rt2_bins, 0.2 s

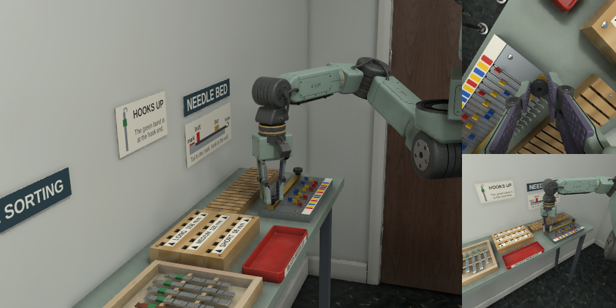R 604 44 59, 0 0 -100, 77 64 0, 23. Base. Camera 220 1232 523, 37 -89 -28, -93 -37 -3

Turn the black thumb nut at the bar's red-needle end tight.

0 128 128 128 128 129 39 255 128 128 128
